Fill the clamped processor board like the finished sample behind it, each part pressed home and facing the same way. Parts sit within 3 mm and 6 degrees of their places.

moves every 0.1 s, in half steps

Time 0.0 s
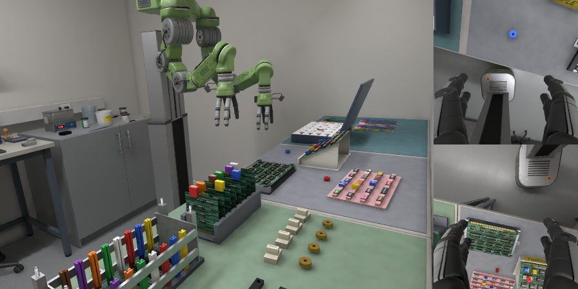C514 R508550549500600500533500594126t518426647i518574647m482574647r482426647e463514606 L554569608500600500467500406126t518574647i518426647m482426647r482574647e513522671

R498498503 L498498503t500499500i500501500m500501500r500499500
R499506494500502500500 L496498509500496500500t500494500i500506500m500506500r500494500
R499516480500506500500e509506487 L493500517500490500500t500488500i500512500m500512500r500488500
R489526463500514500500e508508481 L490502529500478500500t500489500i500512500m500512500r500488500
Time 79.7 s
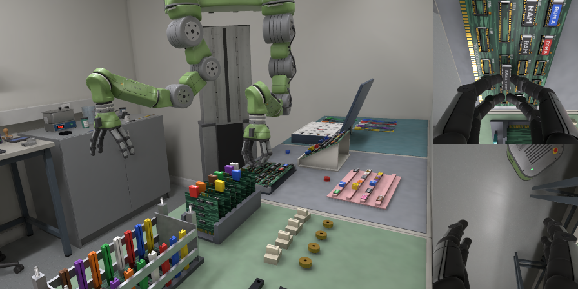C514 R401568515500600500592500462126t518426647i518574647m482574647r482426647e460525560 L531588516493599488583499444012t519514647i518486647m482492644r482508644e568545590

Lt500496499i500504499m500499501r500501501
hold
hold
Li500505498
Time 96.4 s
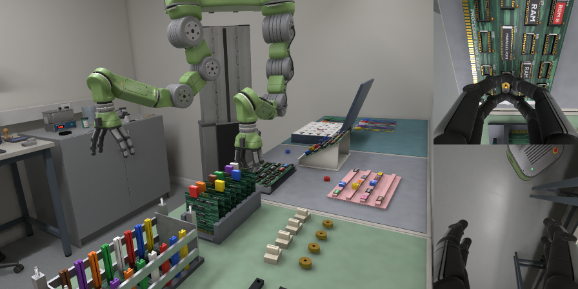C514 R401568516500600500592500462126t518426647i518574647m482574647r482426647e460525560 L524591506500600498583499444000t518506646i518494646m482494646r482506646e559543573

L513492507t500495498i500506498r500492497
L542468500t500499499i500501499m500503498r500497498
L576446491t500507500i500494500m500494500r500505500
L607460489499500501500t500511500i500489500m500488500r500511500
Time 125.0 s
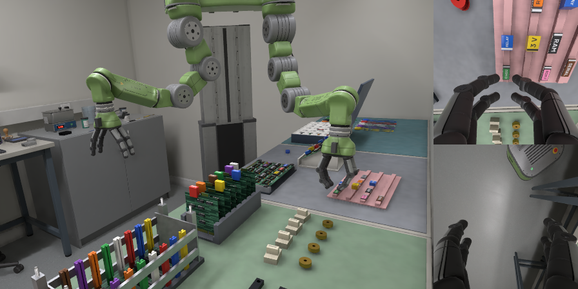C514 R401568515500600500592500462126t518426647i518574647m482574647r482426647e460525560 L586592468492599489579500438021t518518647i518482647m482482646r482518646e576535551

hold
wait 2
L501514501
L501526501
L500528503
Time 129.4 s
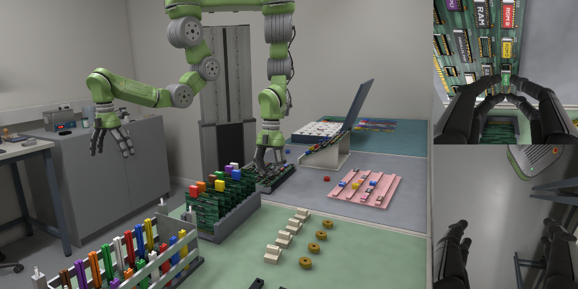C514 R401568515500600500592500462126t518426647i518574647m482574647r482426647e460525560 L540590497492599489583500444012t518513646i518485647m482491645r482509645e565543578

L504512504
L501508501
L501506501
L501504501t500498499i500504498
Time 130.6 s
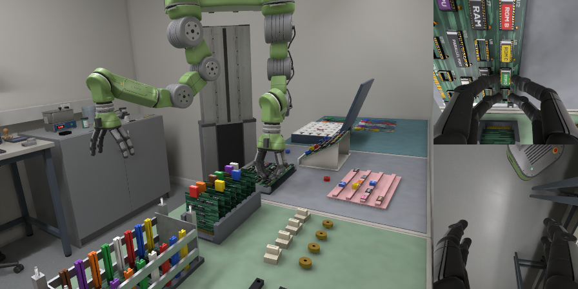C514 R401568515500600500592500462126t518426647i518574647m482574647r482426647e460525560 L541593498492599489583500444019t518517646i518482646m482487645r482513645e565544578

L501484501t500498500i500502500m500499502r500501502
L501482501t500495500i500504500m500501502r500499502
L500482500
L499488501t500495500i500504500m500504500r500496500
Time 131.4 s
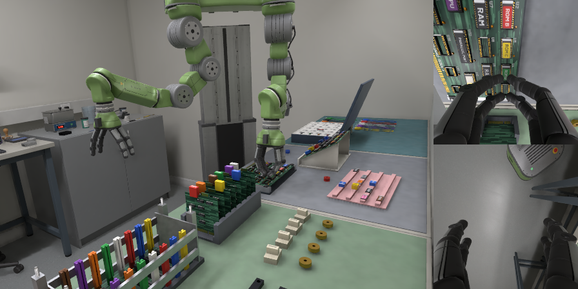C514 R401568515500600500592500462126t518426647i518574647m482574647r482426647e460525560 L540589497492599489583500444003t518508646i518489646m482492647r482508647e565543578

L500508503t500496500i500505500
L501512504i500505500
L501514504i500503499m500504498r500496498
L503520506t500496498i500508496m500508496r500491496
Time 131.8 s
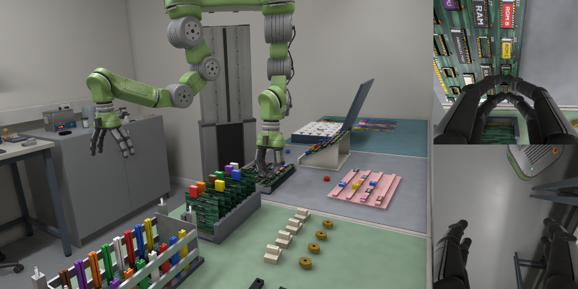C514 R401568515500600500592500462126t518426647i518574647m482574647r482426647e460525560 L540591497493599488583500444000t518505646i518491648m482493647r482507647e565544578

L501526507
L503532508
L503536508
L501536510
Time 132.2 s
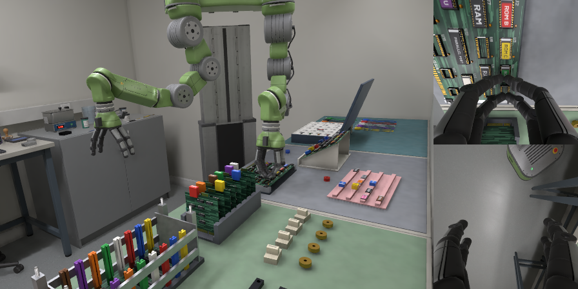C514 R401568516500600500592500462126t518426647i518574647m482574647r482426647e460525560 L541591497493599488583499444000t518504645i518489647m482494647r482506647e565544578

hold
hold
L501516510
L507494507i500509497r500493497
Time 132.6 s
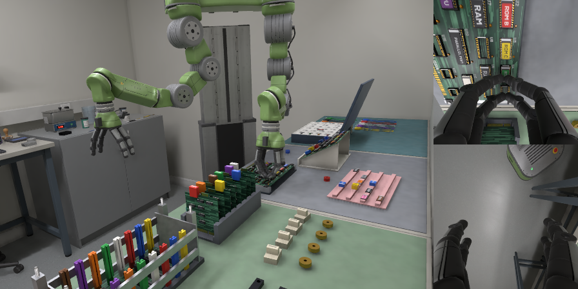C514 R401568516500600500592500462126t518426647i518574647m482574647r482426647e460525560 L540591498494599488583499444000t518505645i518490647m482494647r482506647e564544577

L528468491t500501500i500504498m500503498r500497498
L555446470t500509501i500496499m500494499r500506499
L582456452t500513501i500491500m500489500r500511500
L599482440499502501500t500512501i500490501m500489500r500511500
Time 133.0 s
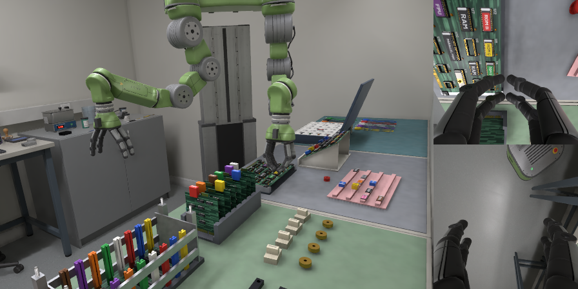C514 R401568515500600500592500462126t518426647i518574647m482574647r482426647e460525560 L548584493492599489583500444002t518509646i518490645m482492646r482508646e565542573

L606496433i500493501
L607500432499504499500r500504500
L606498433
L606498433499502499500
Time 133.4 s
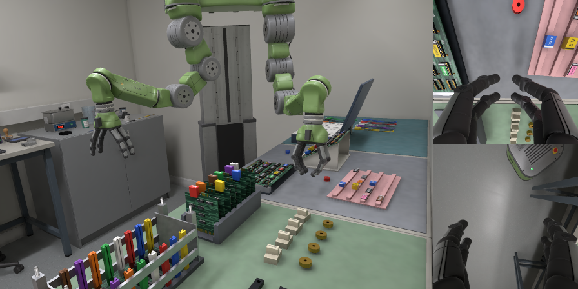C514 R401568515500600500592500462126t518426647i518574647m482574647r482426647e460525560 L570583479491599489582501442020t518518647i518482646m482482646r482518646e571538560

L606498433499504499500
L605498435
L605498435499504499500
L605502435
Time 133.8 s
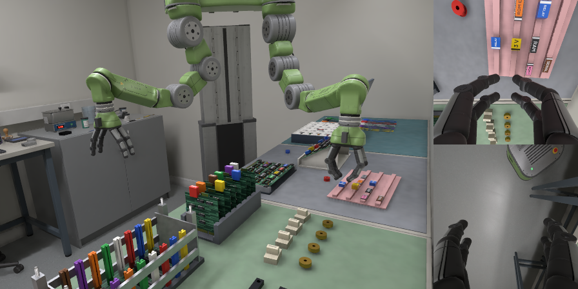C514 R401568515500600500592500462126t518426647i518574647m482574647r482426647e460525560 L595583464491599489580501440021t518519647i518482647m482482646r482518647e580530544

L597514439499502499500
L582528449499502499500
L549536467
L521536487497502497500
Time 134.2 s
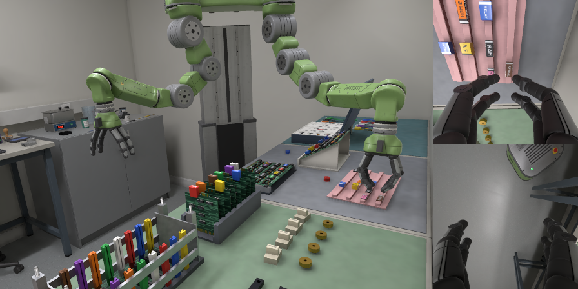C514 R401568515500600500592500462126t518426647i518574647m482574647r482426647e460525560 L612589453491599490579501439021t518519647i518482647m482482646r482518647e590519531

L503524500
hold
hold
hold
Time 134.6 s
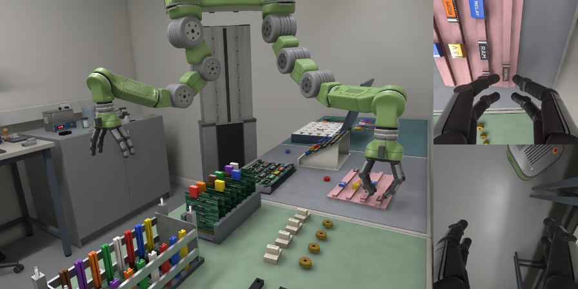C514 R401568515500600500592500462126t518426647i518574647m482574647r482426647e460525560 L612592452492599489579500438021t518519647i518482647m482482646r482518647e590520531

hold
hold
hold
hold
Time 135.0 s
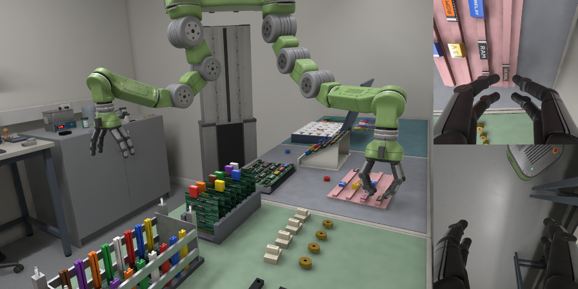C514 R401568515500600500592500462126t518426647i518574647m482574647r482426647e460525560 L612592452492599489579500438021t518519647i518482647m482482646r482518647e590520531

L500498503
hold
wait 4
L500512503
L500524503
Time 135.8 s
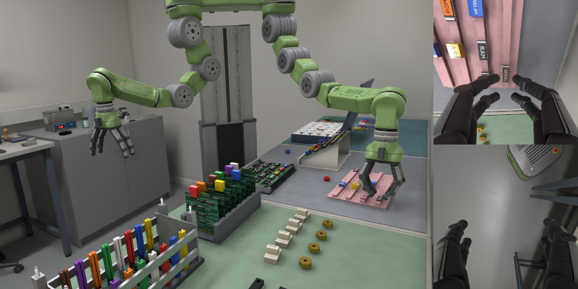C514 R401568515500600500592500462126t518426647i518574647m482574647r482426647e460525560 L612594452492599489579500438021t518519647i518482647m482482646r482518647e590520531

L500526503
L500518500
L499514501
L500506503t500497500i500503500m500502500r500497500
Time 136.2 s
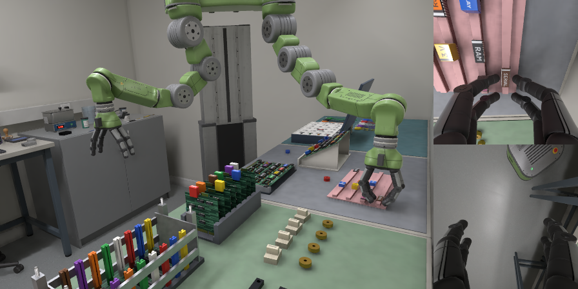C514 R401568515500600500592500462126t518426647i518574647m482574647r482426647e460525560 L612597452492599489579500438021t518518646i518482646m482482646r482518647e591519530

L501504504t500495500i500504500m500504500r500495500
Li500504500
Lt500498499i500503499m500503499r500497499
Lt500495499i500507498m500507498r500493498
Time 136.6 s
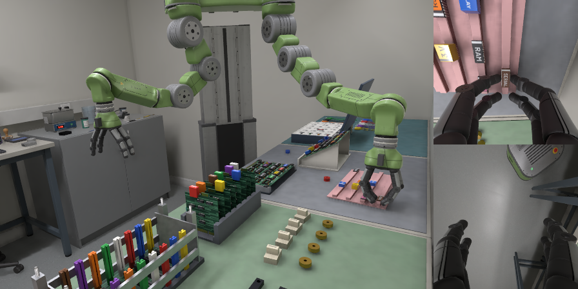C514 R401568515500600500592500462126t518426647i518574647m482574647r482426647e460525560 L612597452492599489579500438014t518515646i518485646m482486646r482513646e591519530

Lt500496498
L499500504
L499484504t500496499
L497462506
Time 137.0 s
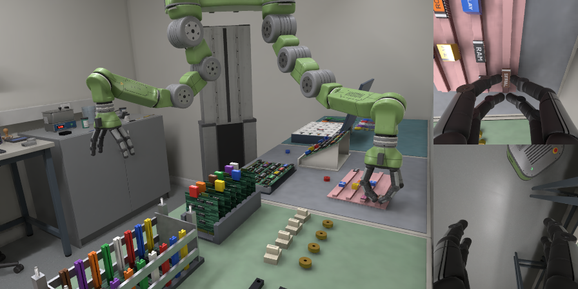C514 R401568515500600500592500462126t518426647i518574647m482574647r482426647e460525560 L612595452492599489579500438012t518514646i518486646m482491645r482508645e590519530

L484436518t500496499i500505499m500499500r500500499
L465426538t500497499i500504499r500501500
L438446562501498501500i500505498m500499500r500501500
L418474582501498501500t500496499i500507498m500501500r500499500
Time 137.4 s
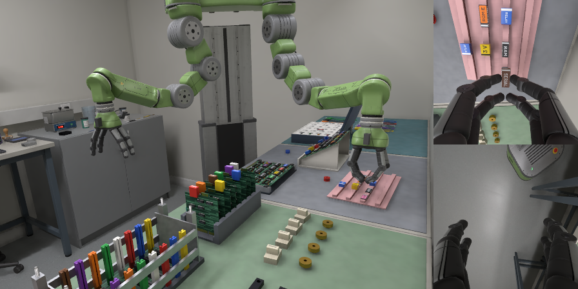C514 R401568515500600500592500462126t518426647i518574647m482574647r482426647e460525560 L603584461492599488579499439012t518514646i518486646m482491645r482508644e585526539

L408494592501498501500m500502500
L405500592501498501500t500495498
L407502591501498501500
L410502591501498501500
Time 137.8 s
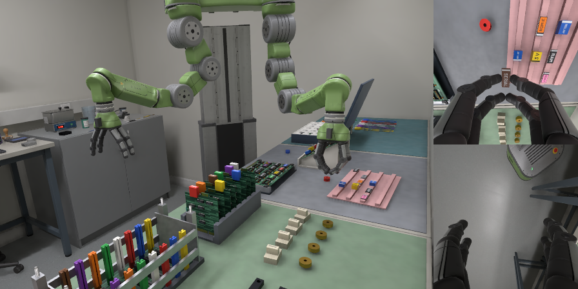C514 R401568515500600500592500462126t518426647i518574647m482574647r482426647e460525560 L583583480492599488580499440011t518513646i518486647m482492645r482507644e575537559

L408500592501498501500
L407500591501498501500
L407502591501498501500
L408502592501498501500
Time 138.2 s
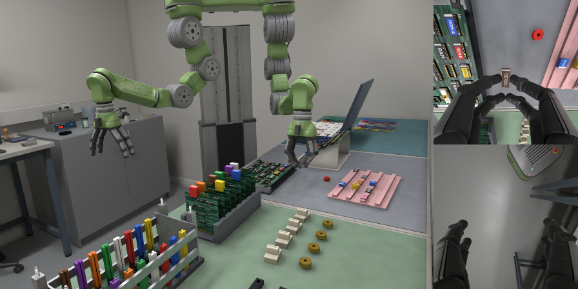C514 R401568515500600500592500462126t518426647i518574647m482574647r482426647e460525560 L564583498493599487581499442011t518513646i518486647m482492645r482507644e568542578

L407500593501498501500
L408500592503498503500
L408502592503496503500
L410504591
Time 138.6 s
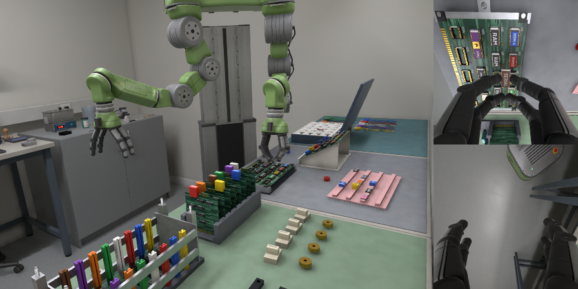C514 R401568515500600500592500462126t518426647i518574647m482574647r482426647e460525560 L545583517493599488583499444011t518513646i518486647m482492645r482507644e569543594

L414508586501498501500
L424514579
L448524555
L472530531
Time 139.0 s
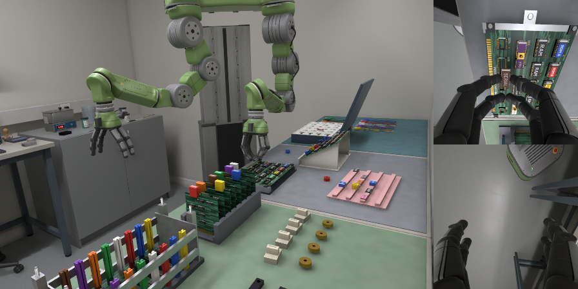C514 R401568515500600500592500462126t518426647i518574647m482574647r482426647e460525560 L531586530493599488583499444011t518513646i518486647m482492645r482507644e575543601

L489522511
L496510504t500497499i500506498m500499500r500501500
hold
hold
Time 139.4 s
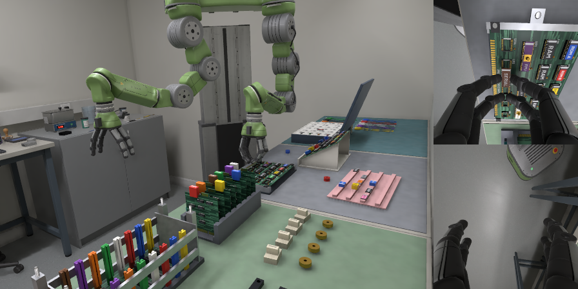C514 R401568515500600500592500462126t518426647i518574647m482574647r482426647e460525560 L530589531492599488583500444012t518514647i518486647m482492645r482508644e575543602

hold
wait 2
L506504506
L507508510500498500500
L507510510
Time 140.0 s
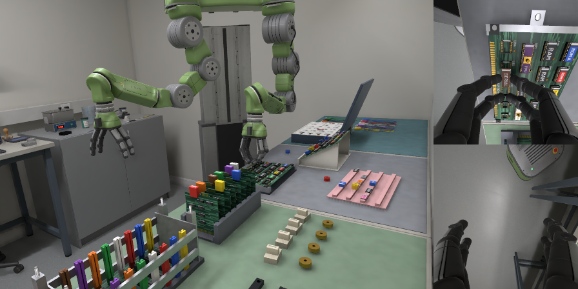C514 R401568515500600500592500462126t518426647i518574647m482574647r482426647e460525560 L531589532492599488583500445012t518514647i518486647m482491645r482508644e576543603

L504512507
L503512503
L501510501
L501506501
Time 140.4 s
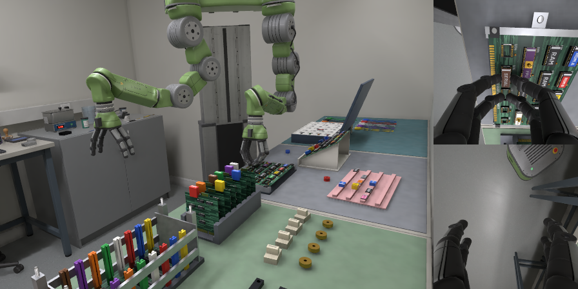C514 R401568515500600500592500462126t518426647i518574647m482574647r482426647e460525560 L531592533492599488584500445012t518514647i518486647m482491645r482508644e577544604

L501504501t500497499i500504498
L501504501t500499500i500501500
Lt500501500i500499500
L501502501i500499500m500498500r500502500
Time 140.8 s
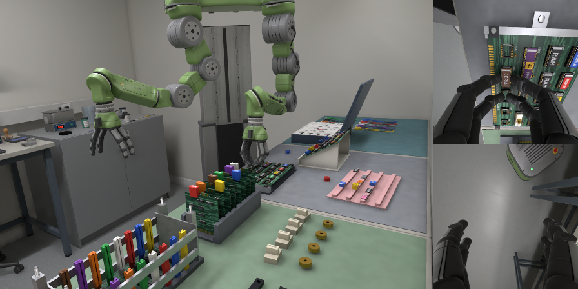C514 R401568515500600500592500462126t518426647i518574647m482574647r482426647e460525560 L531593533492599488584500445013t518514647i518485647m482491645r482508644e577544604

Lt500502500i500498500m500497500r500503500
Lt500503500i500497500m500496500r500504500
Lt500503500i500497500
Lt500503500i500496500
